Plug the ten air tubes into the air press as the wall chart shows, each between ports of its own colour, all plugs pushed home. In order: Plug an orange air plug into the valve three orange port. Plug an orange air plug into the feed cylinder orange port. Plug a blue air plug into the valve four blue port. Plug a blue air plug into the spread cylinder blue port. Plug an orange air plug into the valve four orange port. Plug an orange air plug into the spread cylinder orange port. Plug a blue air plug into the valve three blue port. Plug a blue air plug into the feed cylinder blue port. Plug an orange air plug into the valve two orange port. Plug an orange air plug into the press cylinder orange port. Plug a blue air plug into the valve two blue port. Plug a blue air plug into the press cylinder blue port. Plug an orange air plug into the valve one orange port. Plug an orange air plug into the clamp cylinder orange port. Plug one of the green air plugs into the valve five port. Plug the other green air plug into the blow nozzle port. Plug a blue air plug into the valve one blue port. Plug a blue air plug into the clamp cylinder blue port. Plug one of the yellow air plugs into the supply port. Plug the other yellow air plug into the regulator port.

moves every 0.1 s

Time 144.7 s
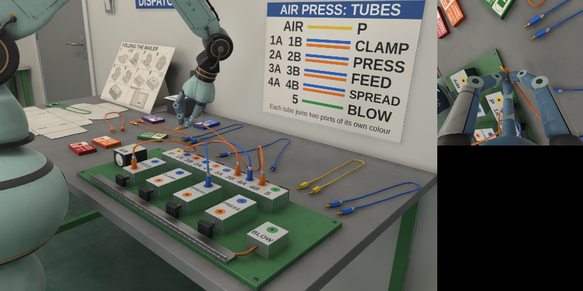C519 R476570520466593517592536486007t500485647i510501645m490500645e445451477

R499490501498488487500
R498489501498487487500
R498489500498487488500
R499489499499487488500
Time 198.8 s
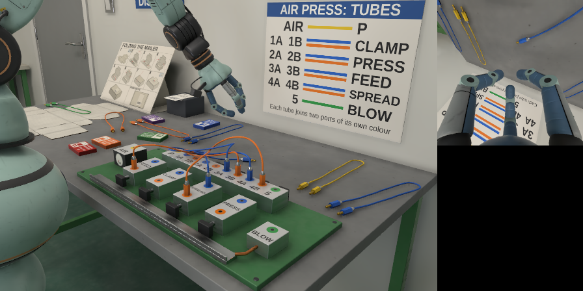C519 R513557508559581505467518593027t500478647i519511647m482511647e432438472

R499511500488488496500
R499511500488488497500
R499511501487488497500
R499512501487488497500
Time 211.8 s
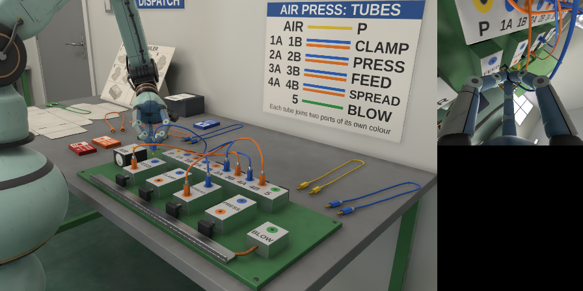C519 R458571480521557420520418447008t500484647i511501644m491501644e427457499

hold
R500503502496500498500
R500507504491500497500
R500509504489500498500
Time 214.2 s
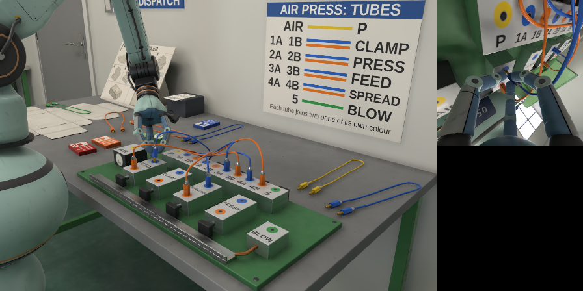C519 R458577481518569430524428435009t500484647i512503645m491505644e428453495

R499502502484500495500
R500502501483500495500
R500501500483500496500
R500500500484500496500
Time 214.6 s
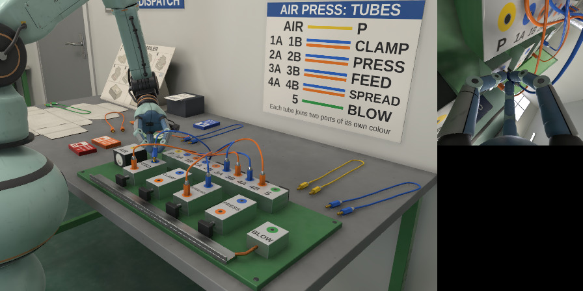C519 R458577481522548415518413455008t500484647i511502645m491503644e429466504

R500494500490500497500
R500489500
R500492499
hold
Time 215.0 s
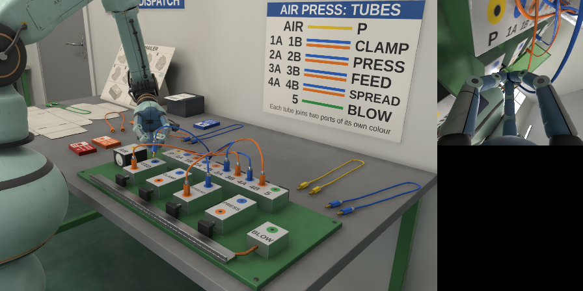C519 R458574481523543413517410460008t500484647i511501645m491503644e428467506

R500500500
hold
hold
R499500500504500499500
R499500501508500498500
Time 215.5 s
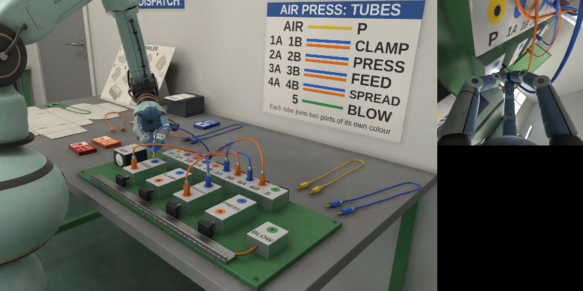C519 R458574481523545414516411458008t500484647i511501645m491503644e428466505

R500499501510500498500
R500500501510500498500
R500500501510500498500
R500500501510500497500
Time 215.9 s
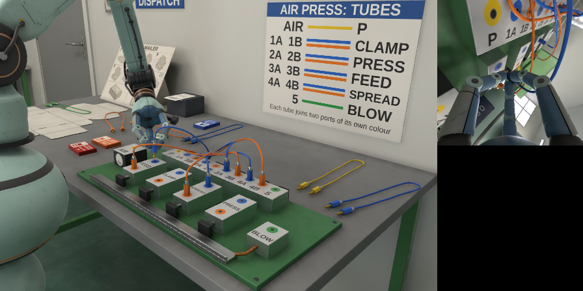C519 R458575482525556421513418445008t500484647i511501645m491503644e427459501

R499500501510500497500
R499500500510500498500
R500502500
R500504500502500500500
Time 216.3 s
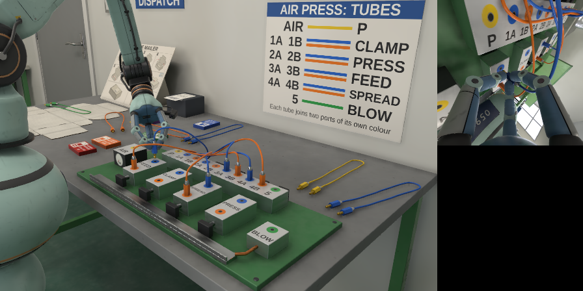C519 R458575482527565429511425435008t500484647i511501645m491503644e425454498

R500505501
R500504500
R500504500
R500505500501500500500
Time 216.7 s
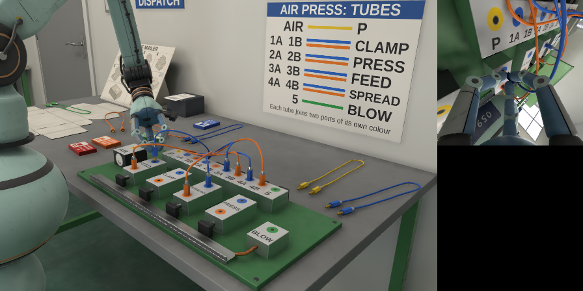C519 R458577482527565429511425435008t500484647i511502645m491504644e426456499

R500505500504500502500
R500505500507500503500
R500504499506500502500
hold
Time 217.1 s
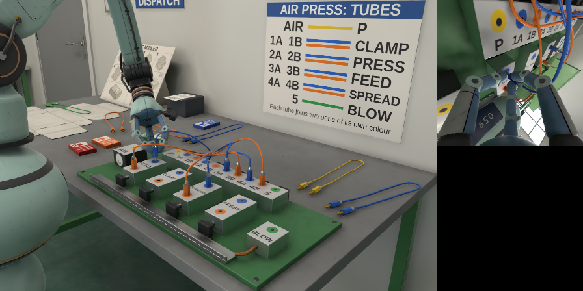C519 R458578483525571434513430430010t500484647i512504645m493507644e426453496

R500503500
hold
hold
R500501500497500499500
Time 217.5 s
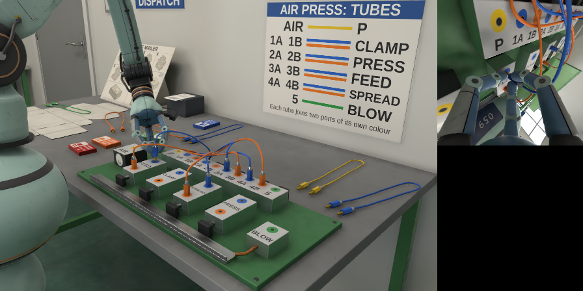C519 R458578483525571434513430430010t500484647i512504645m493508644e426453496

R500498500493500498500
R500493500494500498500
R500489500
R500492499
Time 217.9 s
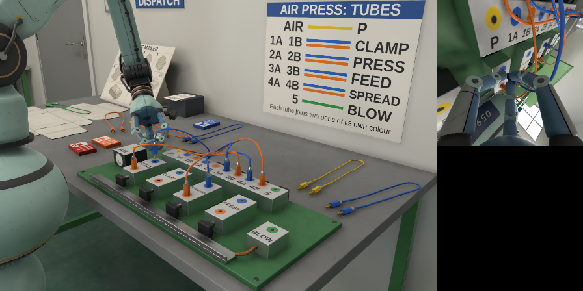C519 R458575483527565429511425435008t500484647i512501645m492504644e425454498

R500497500
hold
hold
hold
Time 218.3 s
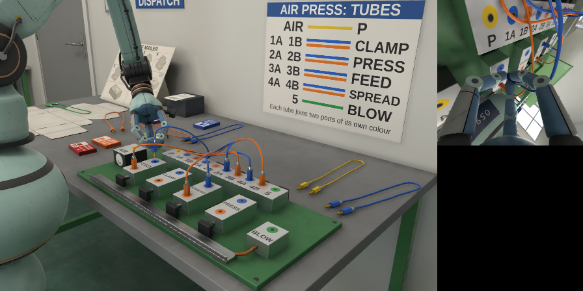C519 R458574483527565429511425435008t500484647i512501645m492504644e425454497

R500501497500500499500
R500503496500500497500
R500505497
R500505499
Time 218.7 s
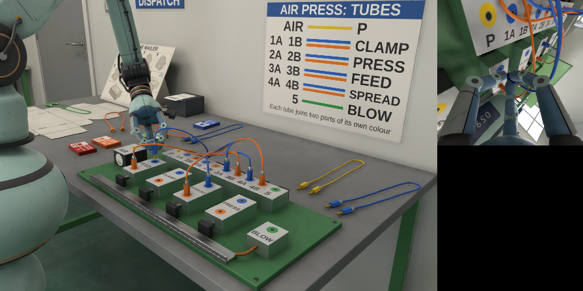C519 R458576481528565429509425435008t500484647i512501645m492504644e425454498

R500504500
R500504500
R500505500
R500505500501500500500
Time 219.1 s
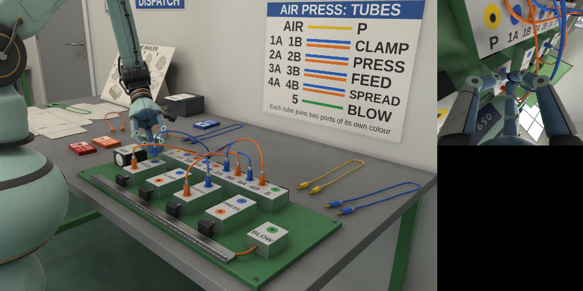C519 R458578481528565429509425435008t500484647i512501645m492504644e426456499

R500504500506500502500
R500503499510500504500
R500505499508500504500
R500507500
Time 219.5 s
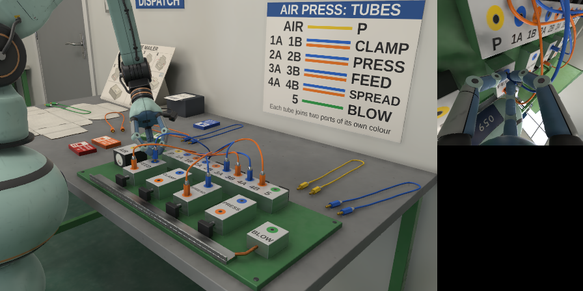C519 R458579481526572436512432428009t500485647i512502645m493506644e426453496

R500506501
hold
R500504500t500496502m513492492
Rt500494503i484496492
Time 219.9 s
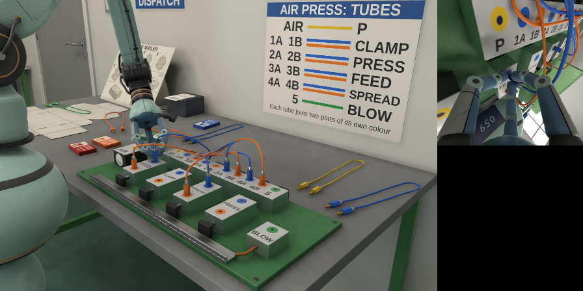C519 R458580482526573436512432427008t500487646i512503645m493507644e426453496

R500503500t500495502i488497494m510493494
R500501500t500498500i496499498m503498498
R500499500t500499500i501501500m499501500
R500498500t500497500i503502500m497502500
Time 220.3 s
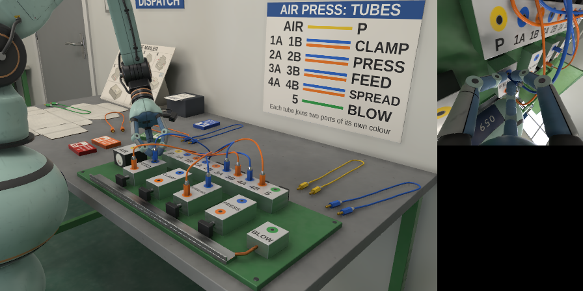C519 R458580482525573436512432427010t500486646i513503645m492507644e426453496

Rt500497500i504503500m497503500
R501497499502500501500
R501494499504500501500
R501493498504500501500t500499500i501502501m497501501
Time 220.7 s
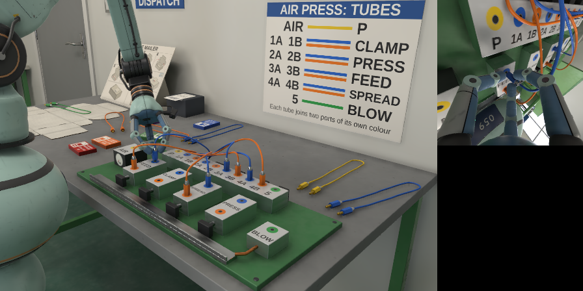C519 R458578482525576439513435425017t500483646i517506645m489509644e426450493

R501493498504500502500t500499500
R502494498505500502500
R501494498504500502500t500499500i500502500m497500501
R500496499502500501500t500499500i500502500m496500501
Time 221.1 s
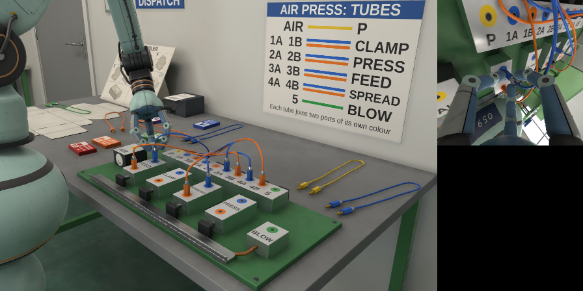C519 R458575481523580444515440421020t500482646i517507646m486510645e425445489

Rt500498500i500502500
Rt500499501m497500501
Rt500499501i501501501
Rt500504501i493497501m507496501
Ri485492492m515492492
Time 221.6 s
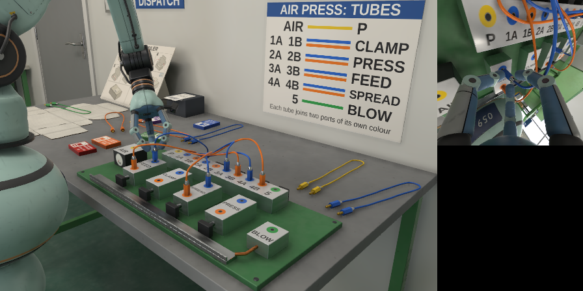C519 R458575481523580444514441421018t500482647i515508647m486508647e425445488

Ri485492492m515492492
Ri485492491m514491491
Ri485494490m514493490
Ri484496490m515495490
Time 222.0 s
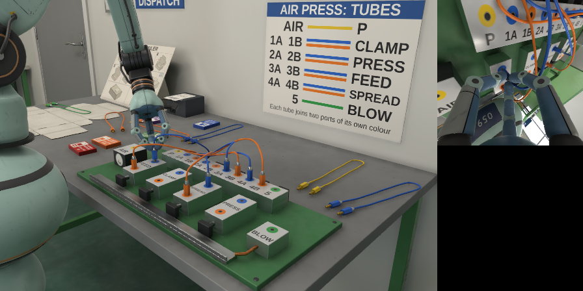C519 R458575481523580444514440421007t500484647i509502643m491502643e425445488

Ri485498491
Rm515497491
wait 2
R501503498
R502505496
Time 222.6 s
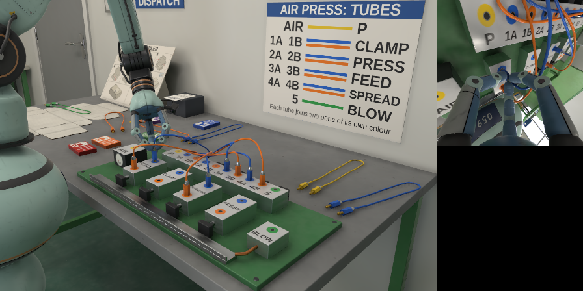C519 R458575480523580444514440421007t500484647i509502643m491503642e425445488

R501508498
R500510500
R500511500
R500510500
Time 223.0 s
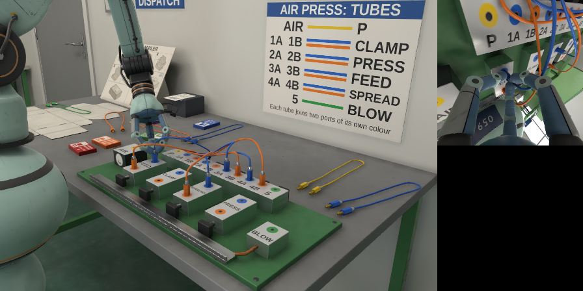C519 R458578480523579444514440421008t500484647i510504643m492505642e426447490

R500508498
R500508496
R502508498
R504508500
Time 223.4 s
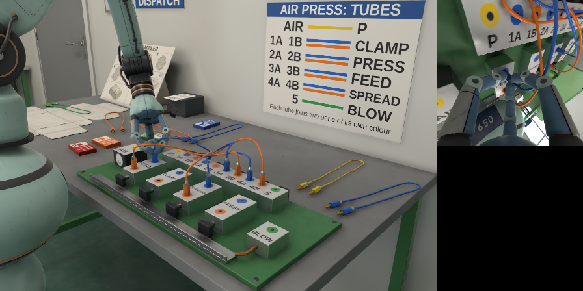C519 R458578480523579444514440421009t500484647i510505642m491506641e426447490

R503508500
R500508500
hold
hold
hold
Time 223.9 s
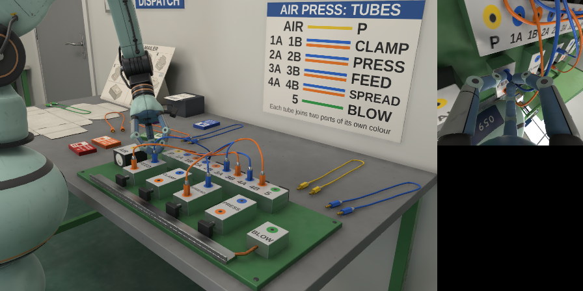C519 R458578481523579444514440421010t500484647i510507643m491507642e426448490

R501503499t500494500i510504505m489504506
R501498499i512505505m486505507
R501498499i513506505m485507507
R500498500i507503502m492504503
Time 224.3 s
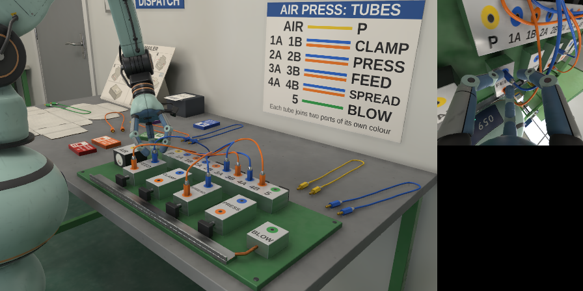C519 R458577481523580444514440421030t500479647i521511648m478512648e426447490

R499497501i500501500m500500499
R499496503i497499499m504499498
R498492505
R496486508m502499499
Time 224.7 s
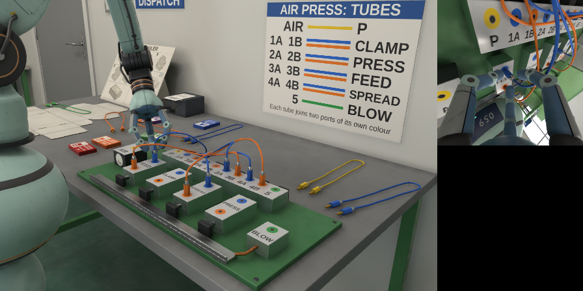C519 R458574482523580444514441421028t500479647i519511647m481511647e425445489

R495479512
R496473514
R503465516
R512461517
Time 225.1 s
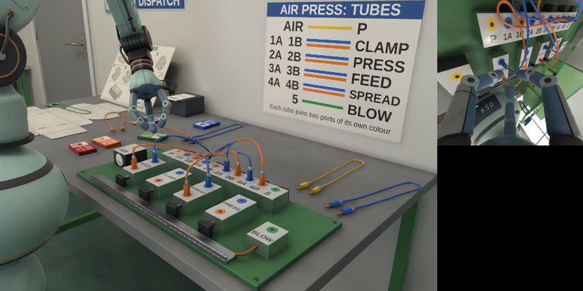C519 R458561489523580445515441421027t500479647i519511647m481511647e419439484

R520467519
R523477520
R516488513
hold
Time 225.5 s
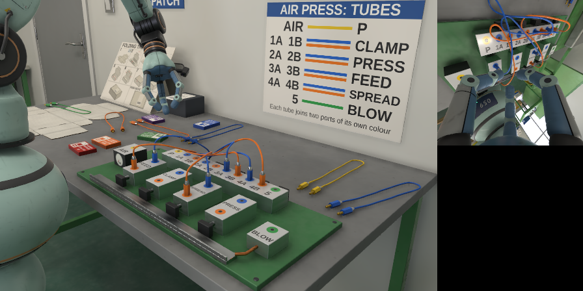C519 R465552495523580444515441421027t500479647i519511647m481511647e419437482

R501500500500500500500
hold
R500498501
R498489504504498497500
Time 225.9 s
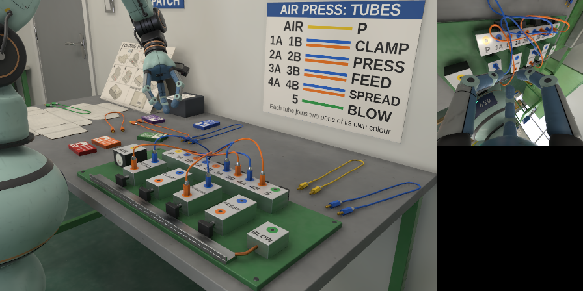C519 R465551496523580445515441420027t500478647i519511647m481511647e419437482

R495480509508495494500
R491481516511492493500
R488487524512490493500
R487492528512489494500
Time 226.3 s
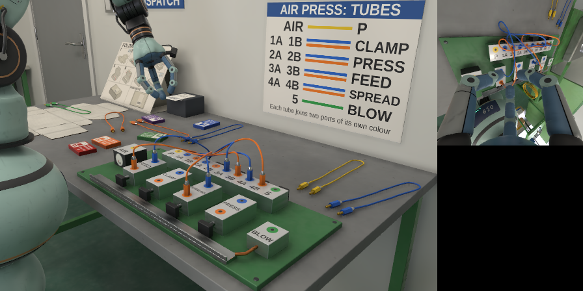C519 R461544505538585463520453414027t500479647i519511647m481511647e411430474

R486495530513488495500
R486496531514488496500
R486497531514488496500
R486499532515489498500
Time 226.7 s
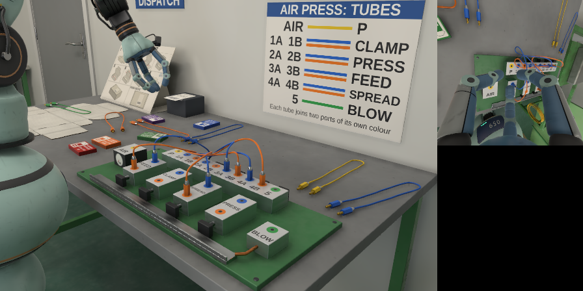C519 R455542520548587489533470411027t500478647i519511647m481511647e404427470

R485500533516490499500
R486500533516490500500
R486500534516490502500
R486500535516490504500
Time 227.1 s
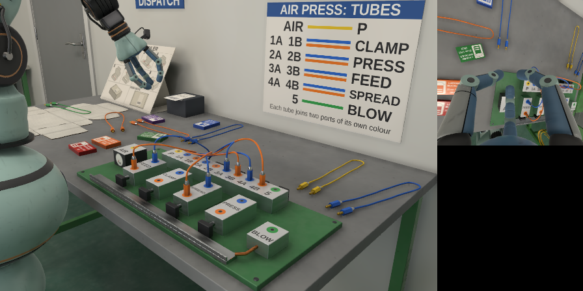C519 R449542535547587517547492412027t500478647i519511647m481511647e402425467

R486501536516490505500
R485501536516491506500
R485501537516492508500
R486501537515492509500
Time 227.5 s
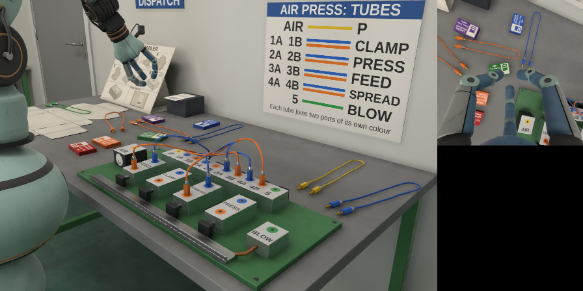C519 R441542552534584542557517420027t500478647i519511647m481511647e402426469

R487501537513491510500
R487501536512491511500
R488500536511492511500
R488503537510492512500
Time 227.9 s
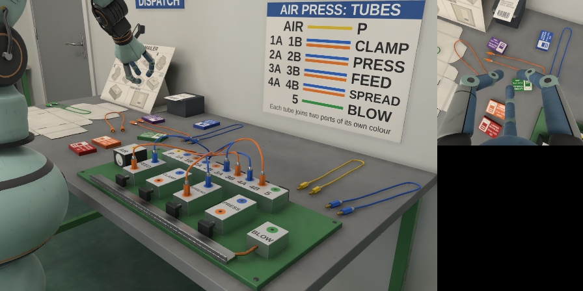C519 R434543569515579560563539432027t500478647i519511647m481511647e405429475

R488507539508491514500
R488513540506490515500
R488518538505490515500
R490525535503490516500
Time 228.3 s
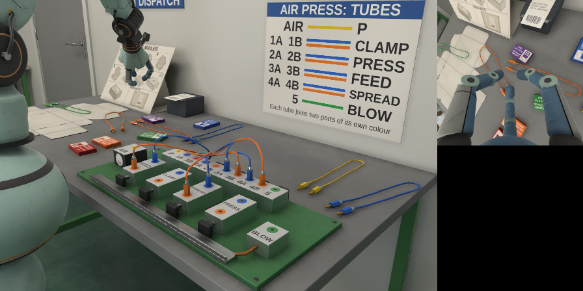C519 R427549586488575566561558445027t500478647i519511647m481511647e412438487

R491534531501490516500
R494542525499491516500
R497548518497492516500
R500549510496492515500
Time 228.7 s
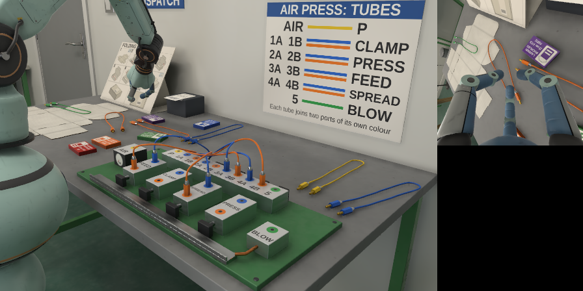C519 R423568595462571559553569451027t500478647i519511647m481511647e421457502

R502547505495493513500
R503540502496496509500
R501533500497499505500
R501520499
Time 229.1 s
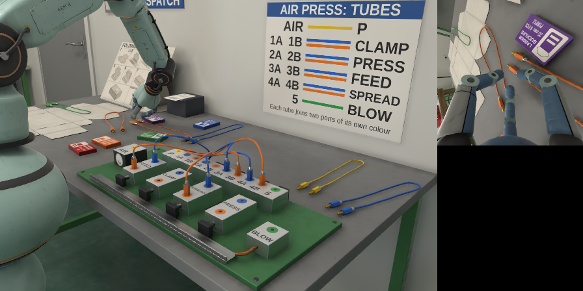C519 R423584596451569552547572449027t500478647i519511647m481511647e428475510

hold
R501501500500500500500
hold
hold
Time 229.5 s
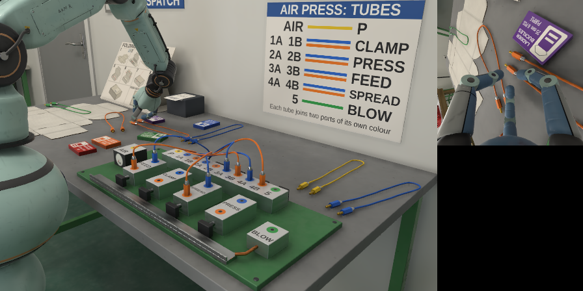C519 R424585596451569552547572449027t500478647i519511647m481511647e429477511

R495504506500496500500
R491509511501493500500
R492512511501493501500
R495512507501495501500
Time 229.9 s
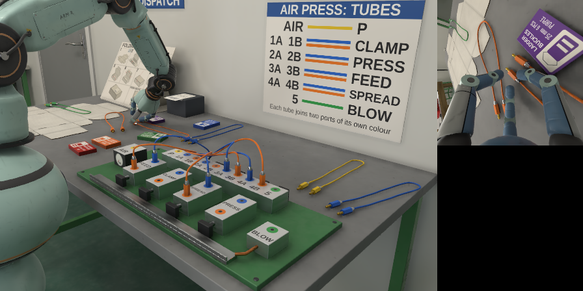C519 R421589599446569548551573454027t500478647i519511647m481511647e428483513

R497512503500497500500
R498510502500499500500
R499508502
R499508501
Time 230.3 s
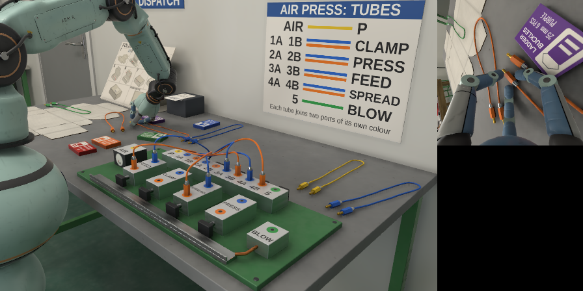C519 R420592600445568548552573455025t500478647i517507645m481507646e429487515

R498507501m501503501
Ri502505502
Ri502506502m500506502
Ri502507502
Rt500504500i491499501m509499501
Ri486496495m514497495
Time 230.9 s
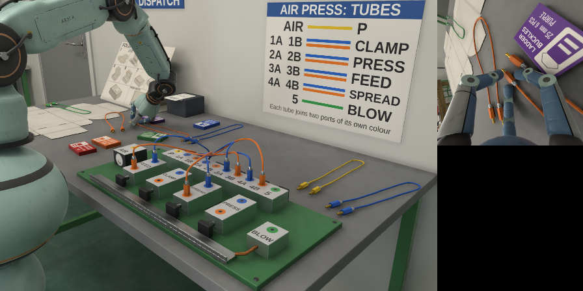C519 R420592600445569548552573455023t500479647i517506645m482506646e429488515

Rm513497495
Ri493500497m506501498
Ri496504499m504504500
Ri496504500
